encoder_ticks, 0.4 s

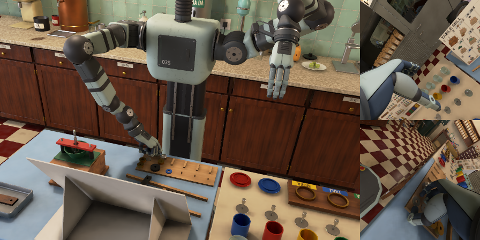R joints 99 12 16 123 -20 18 -105, 277 -49 9, -1 -1 -100, 1 100 -1, 17, tips 14 18 90, 14 60 92, 5 37 63, -8 34 56. L joints 170 61 47 110 79 -17 -47, 438 344 445, 0 0 -100, -100 0 0, 81, tips 13 10 103, 18 -89 104, 3 -89 105, -11 -90 102. Torso joints 814. Base. Camera 1241 282 776, -84 -19 -51, -25 97 6
3170,2180,2227,3448,1820,2247,854,17,14,18,90,14,60,92,5,37,63,-8,34,56,3981,2741,2582,3302,2951,1859,1516,81,13,10,103,18,-89,104,3,-89,105,-11,-90,102,814,0,0,2048

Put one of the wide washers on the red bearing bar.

3161,2179,2226,3441,1817,2249,850,13,14,22,90,14,56,91,5,37,63,-8,34,56,3981,2741,2582,3302,2951,1859,1516,81,13,10,103,18,-89,104,3,-89,105,-11,-90,102,814,0,0,2048
